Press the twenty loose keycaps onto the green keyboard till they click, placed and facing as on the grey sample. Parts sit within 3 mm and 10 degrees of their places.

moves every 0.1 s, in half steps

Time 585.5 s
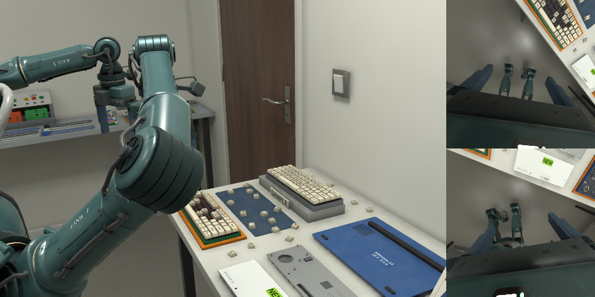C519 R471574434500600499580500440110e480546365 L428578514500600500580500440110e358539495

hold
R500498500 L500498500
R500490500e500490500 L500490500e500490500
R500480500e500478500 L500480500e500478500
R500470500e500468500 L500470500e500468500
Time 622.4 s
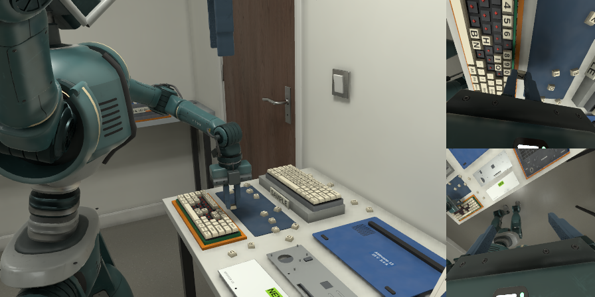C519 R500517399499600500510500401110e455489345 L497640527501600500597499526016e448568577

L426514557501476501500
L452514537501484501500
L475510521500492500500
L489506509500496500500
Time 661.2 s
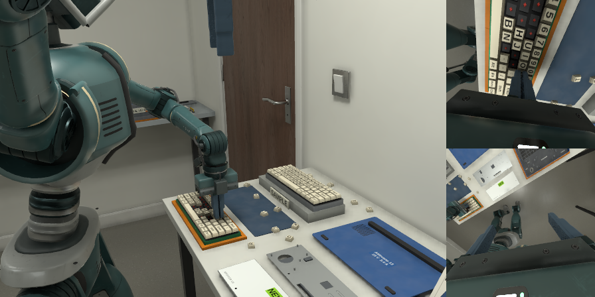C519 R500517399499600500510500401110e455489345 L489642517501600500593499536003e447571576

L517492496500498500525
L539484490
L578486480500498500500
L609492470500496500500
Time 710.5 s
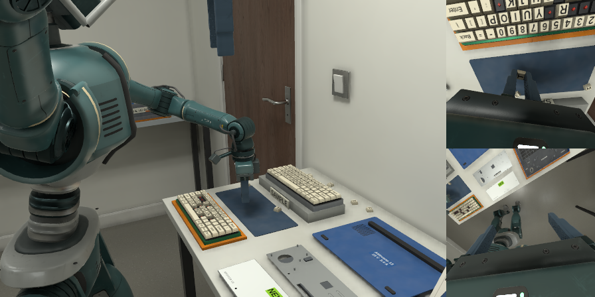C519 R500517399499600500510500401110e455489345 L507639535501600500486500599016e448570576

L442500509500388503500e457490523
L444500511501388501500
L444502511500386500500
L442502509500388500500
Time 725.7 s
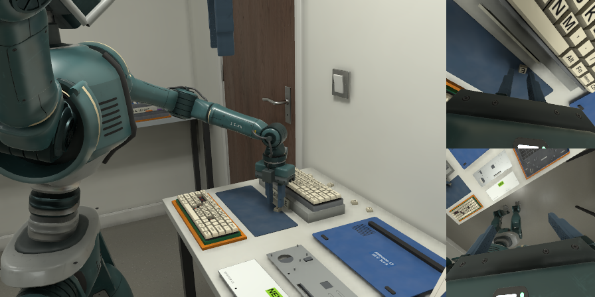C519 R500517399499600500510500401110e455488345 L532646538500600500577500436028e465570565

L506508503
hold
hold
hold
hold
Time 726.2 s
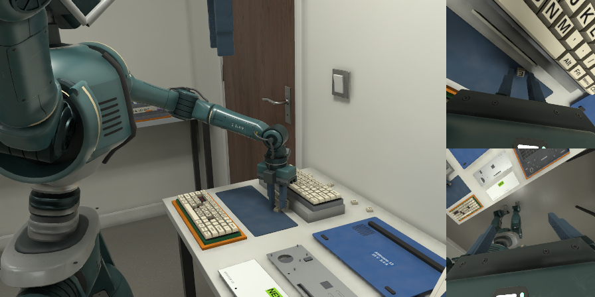C519 R500517399499600500510500401110e455488345 L533647538501600501575500434028e466570564

L500510500
L500518500
L500518500
L500512500
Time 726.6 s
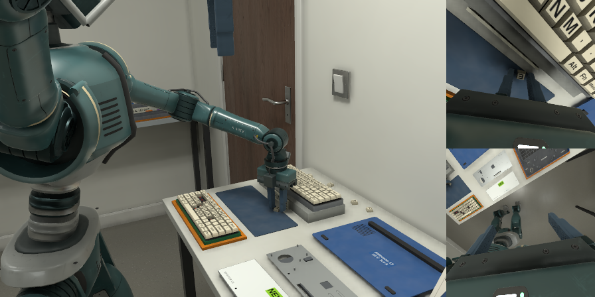C519 R500517399499600500510500401110e455488345 L533650538501600501575500434028e466571563

hold
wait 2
L500500500500500500482
hold
hold
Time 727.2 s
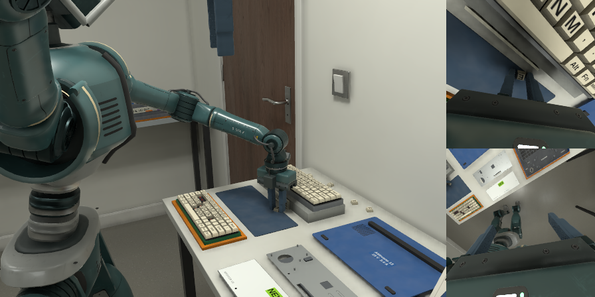C519 R500517399499600500510500401110e455488345 L532651538501600501575500434020e466572563

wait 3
L500502500500500500492
hold
hold
L499486499499498501500
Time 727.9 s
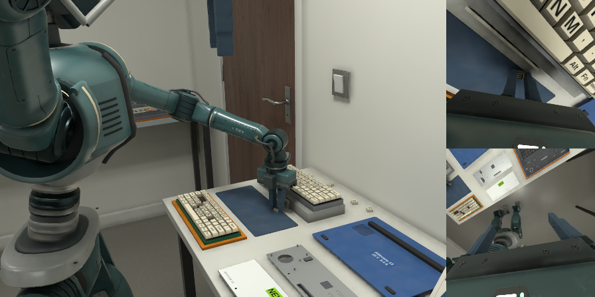C519 R500517399499600500510500401110e455488345 L532650538501600501575500434016e466572563

L493470502499490501500
L473452505500462500500
L449446511500432500500
L433460514500408500500
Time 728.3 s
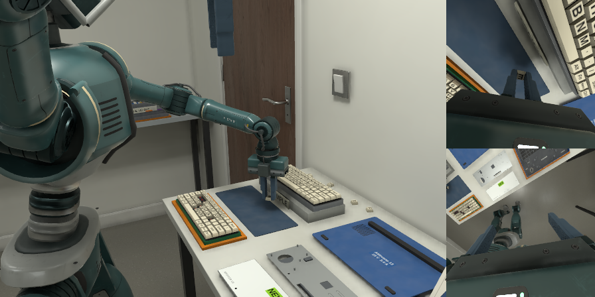C519 R500517399499600500510500401110e455488345 L525640540502600501594499466016e460568570

L423482516499394501500
L419496515499390501500
L419502515500388503500
L419502515500386503500
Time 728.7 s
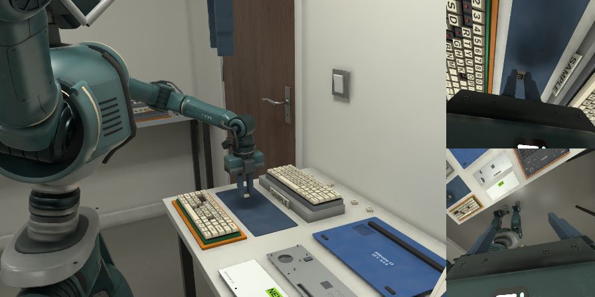C519 R500517399499600500510500401110e455488345 L507639543501600501588499547016e446566579

L420502516500388500500
L420502516500388500500
L419502515500386500500
L421500515500390500500
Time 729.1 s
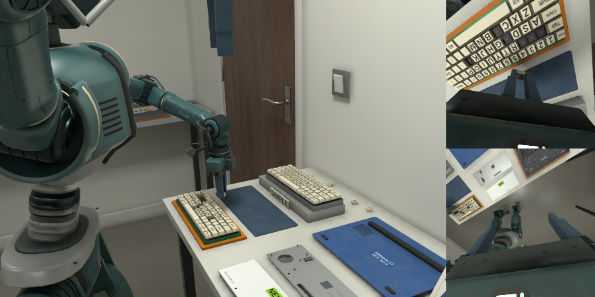C519 R500517399499600500510500401110e455488345 L489639546501600501523499597016e432561585

L427502514499398501500
L440510512499416501500
L456516509500436500500
L475514504500464500500
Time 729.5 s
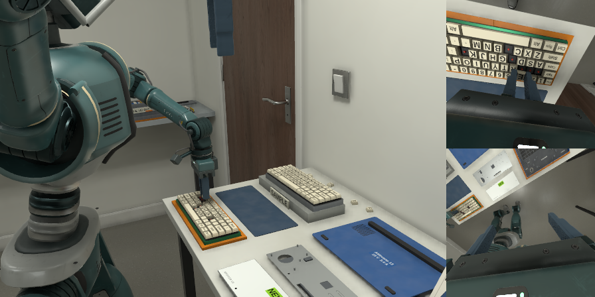C519 R500517399499600500510500401110e455488345 L478640548501600501470500595016e422555588

L490510502500486500500
hold
L500502500501498501500
hold
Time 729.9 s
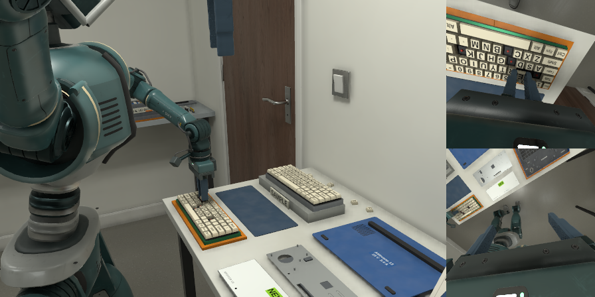C519 R500517399499600500510500401110e455488345 L477642548501600501464499593016e422555588

hold
hold
L500506500
L499510499
L499508499
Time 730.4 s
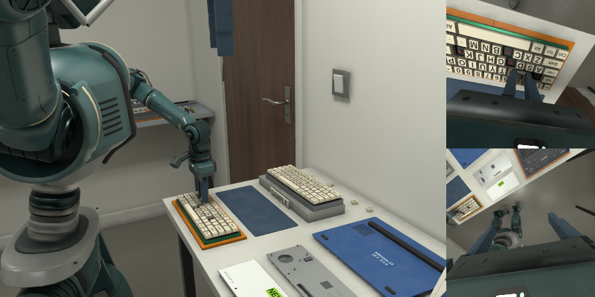C519 R500517399499600500510500401110e455488345 L476643548501600501464499593016e422556587

L500504500500498500500
hold
hold
hold
L500500500500500500510
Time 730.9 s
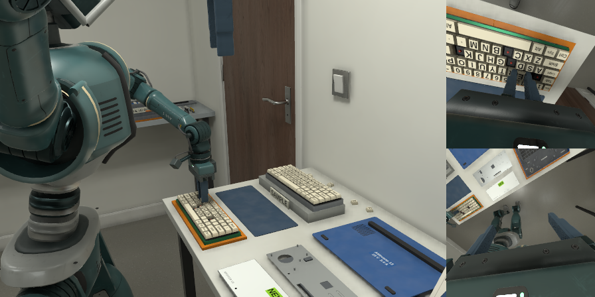C519 R500517399499600500510500401110e455488345 L477643548501600501463499593016e422556587

L500500500500500500504
L501498501
L501494501
L501494501
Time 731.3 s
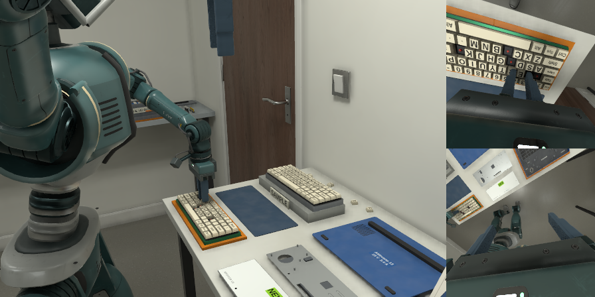C519 R500517399499600500510500401110e455488345 L477642548501600501463499593020e422556587

hold
hold
L500500500500500500486
hold
hold
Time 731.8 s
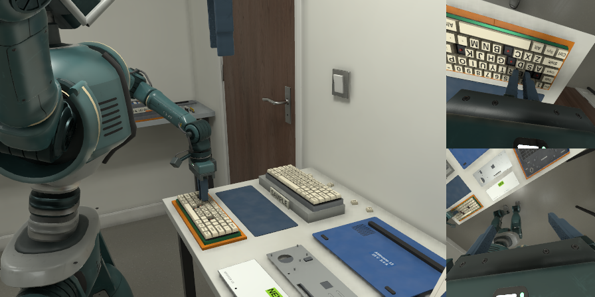C519 R500517399499600500510500401110e455488345 L477642548501600501463499593007e422556587

hold
hold
L500504500
L500508500
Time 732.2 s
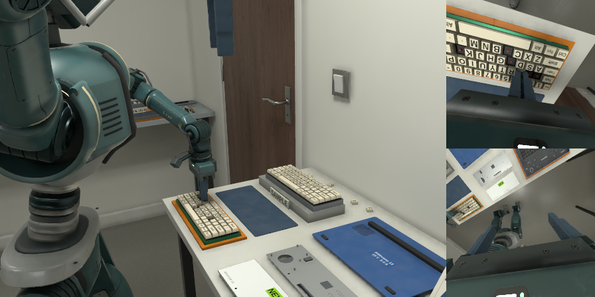C519 R500517399499600500510500401110e455488345 L477643548501600501463499593003e422556587

L500510500
L500514500
L500518500
L500522500
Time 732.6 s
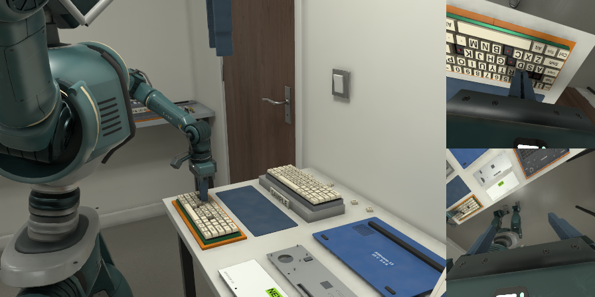C519 R499517398499600500510500401110e455488345 L477643548501600501463499593003e422556587

L499524499
L499520499
L500508500
L500494500
L500492500
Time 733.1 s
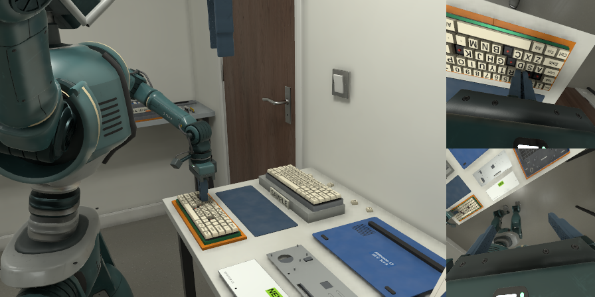C519 R500517399499600500510500401110e455489345 L477643548500600501463499593003e422556587

hold
L499498499
hold
L500498500500500500525
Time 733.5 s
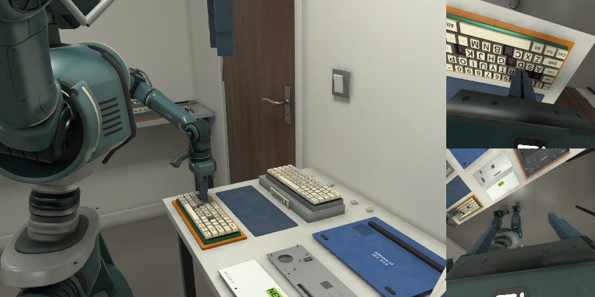C519 R500517399499600500510500401110e455488345 L477642548501600501463499593003e422556587

L500484503
L500468508
L495452526
L492442541
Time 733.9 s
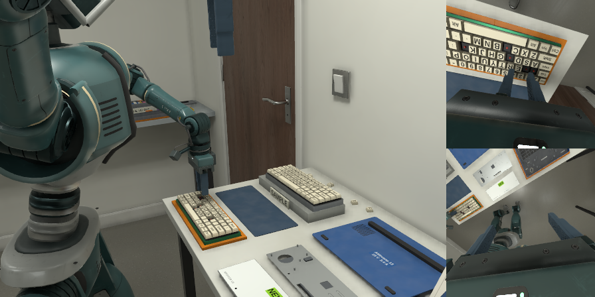C519 R500517399499600500510500401110e455488345 L476636551501600501463499593028e419551589

L492458536
L495480523
L499494510
hold
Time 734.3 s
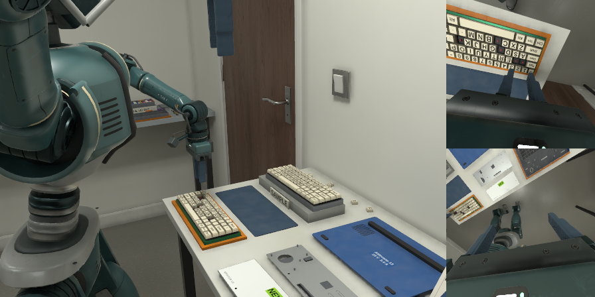C519 R500517399499600500510500401110e455488345 L475630556501600501463499593028e415544589

hold
B500500499
B498503492
B496508480
B493514465
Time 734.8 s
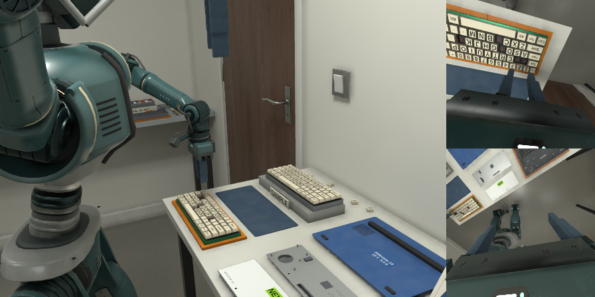C519 R498517397499600500507500400110e451488345 L477630556501600501466499594028e418544590

B491519452
B490523442
B488526434
B487527430
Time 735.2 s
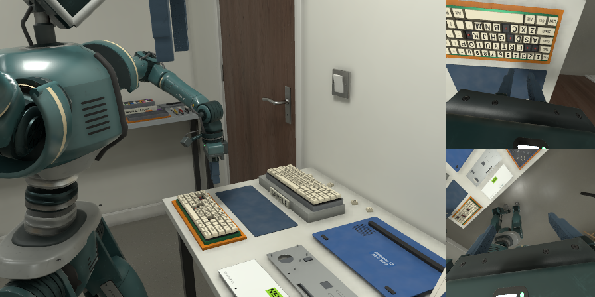C519 R482517393499600500490500400110e427488349 L488630552501600501482499598028e436544597

B487528428
B488528430
B489526435
B490522443
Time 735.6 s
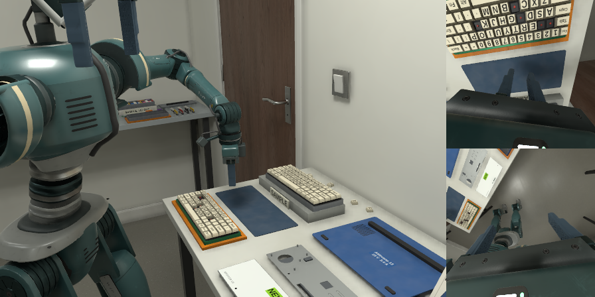C519 R461517391499600500469500405110e398489360 L501630545501600501503499600028e460544600

B492517454
B494512467
B496507480
hold
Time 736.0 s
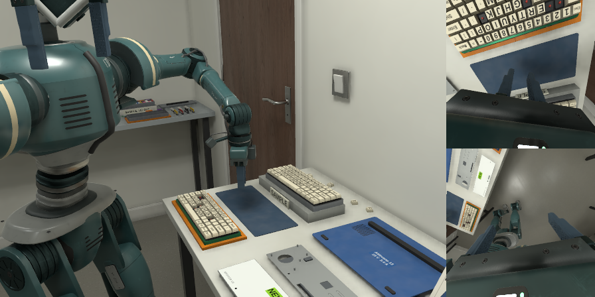C519 R450517392499600500459500409110e385489367 L507630541501600501514499599028e472544599

hold
hold
hold
hold
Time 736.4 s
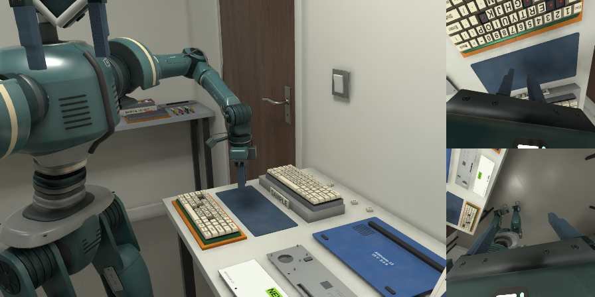C519 R450517391499600500459500409110e385488367 L507630540501600501514499599028e472544599

L502500500500502500500
L508500502500510500500
L534500506501536496500
L559500509501566494500
